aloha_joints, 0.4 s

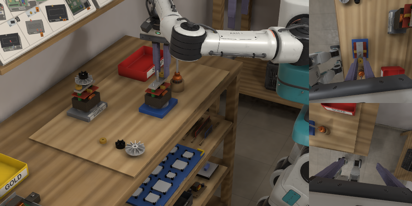R joints 107 43 -83 119 -70 100 -101, 355 -153 205, 0 0 -100, 0 -100 0, 128. L joints 101 42 -96 95 98 -91 147, 484 202 128, 0 0 -100, 100 6 0, 20. Torso joints 361. Base. Camera -198 1517 955, 40 -74 -54, -89 -46 -3
[1.761, 0.726, -1.669, 1.666, 1.718, -1.587, 2.565, 0.16, 1.863, 0.752, -1.449, 2.083, -1.223, 1.740, -1.766, 1.00, 0.361, 0.000, 0.000, 0.000]

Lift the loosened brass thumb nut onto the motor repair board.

[1.764, 0.726, -1.666, 1.665, 1.721, -1.592, 2.597, 0.08, 1.862, 0.753, -1.449, 2.084, -1.223, 1.740, -1.766, 1.00, 0.361, 0.000, 0.000, 0.000]
